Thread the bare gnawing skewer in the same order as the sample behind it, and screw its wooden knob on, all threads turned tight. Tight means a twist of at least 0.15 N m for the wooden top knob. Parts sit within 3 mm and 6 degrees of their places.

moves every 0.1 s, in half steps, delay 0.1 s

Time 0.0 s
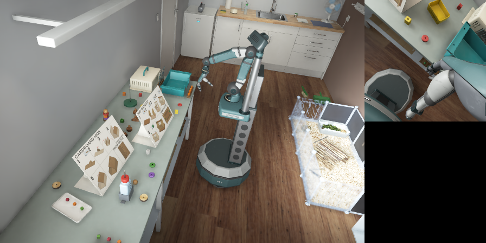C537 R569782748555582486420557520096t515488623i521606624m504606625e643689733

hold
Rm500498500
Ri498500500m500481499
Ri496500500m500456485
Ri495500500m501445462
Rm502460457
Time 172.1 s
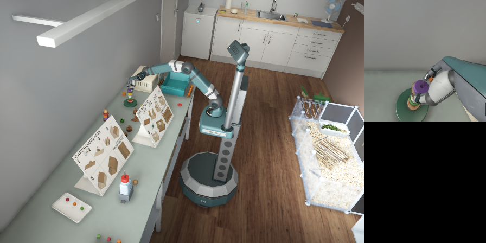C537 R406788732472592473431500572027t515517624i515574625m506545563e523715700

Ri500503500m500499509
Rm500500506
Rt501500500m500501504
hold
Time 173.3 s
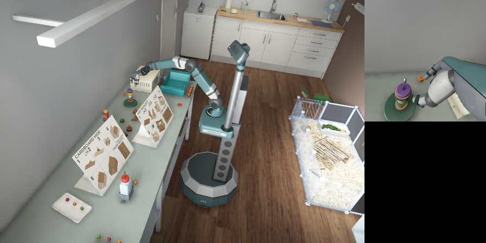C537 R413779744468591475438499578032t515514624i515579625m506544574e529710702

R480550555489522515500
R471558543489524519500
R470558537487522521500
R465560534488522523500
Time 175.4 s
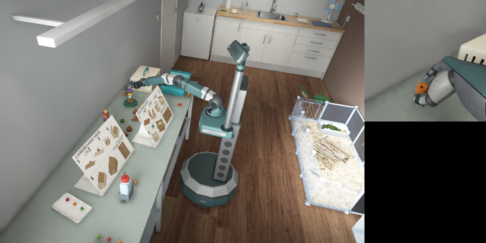C537 R387819765437573475463500593028t515516624i515576625m506544574e508755716

R500516500
hold
hold
Rt500506500i500495500
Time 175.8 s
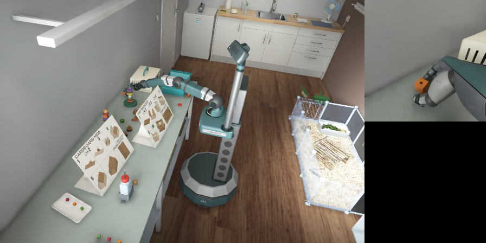C537 R386822765436573475463500593029t515516624i515576625m506544574e507756716

Rt500512500i500489500
Rt500512500i500489500
Rt500510500i500489500
Rt500509500i500495500
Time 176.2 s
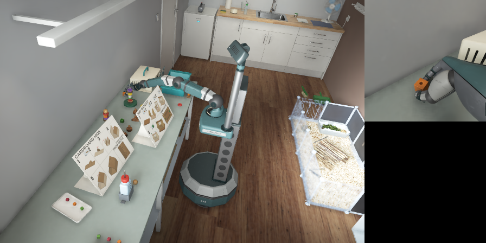C537 R386822765436573475463500593013t515527624i515566626m506543574e507756716

Rt500501499i500497499
Rt501505498i502492497m500500498
R500502500t501510497i502487496m500500497
Rt501511497i502489497m500500497
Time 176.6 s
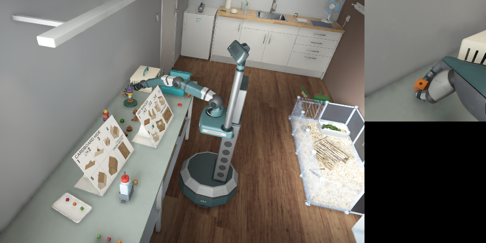C537 R386822765436573475463500593012t515527624i516565625m506544572e507756716

Rt501513497i501488497m500500497
Rm500500497
Rm500500497
Rm500500497
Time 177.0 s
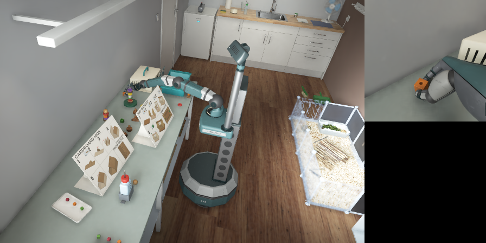C537 R386822765436573475463500593011t515528624i515565625m506544568e507756716

R500498500
R500486500m500500497
R500468500
R508448496m500500497
R517432490
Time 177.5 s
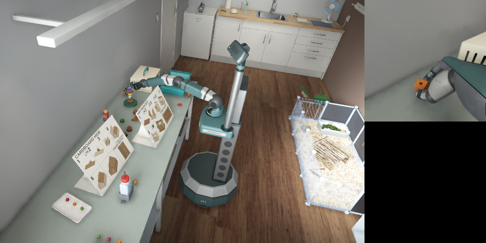C537 R387817765436573475463500593011t515528624i515565625m507544565e509751715

R529418481
R539412474m500501499
R547410470501498498500
R550412465
